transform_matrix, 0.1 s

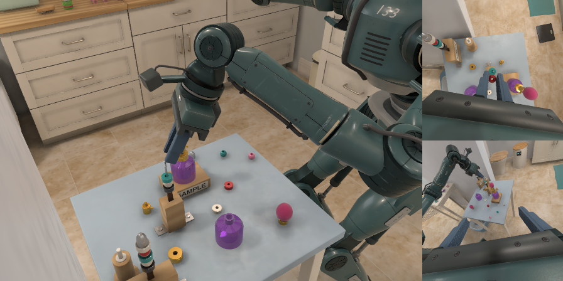R 347 -134 357, 54 64 -55, 71 -69 -12, 110. L 606 252 197, 43 1 -90, 1 -100 -1, 17. Base. Camera 606 738 590, -12 -78 -61, -99 17 -3
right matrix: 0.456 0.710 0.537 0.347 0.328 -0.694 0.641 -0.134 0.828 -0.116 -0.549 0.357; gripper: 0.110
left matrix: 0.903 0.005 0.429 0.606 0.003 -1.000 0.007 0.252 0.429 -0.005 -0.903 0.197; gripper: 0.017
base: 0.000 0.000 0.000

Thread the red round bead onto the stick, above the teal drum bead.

left matrix: 0.903 0.005 0.429 0.608 0.002 -1.000 0.007 0.251 0.429 -0.005 -0.903 0.197; gripper: 0.010
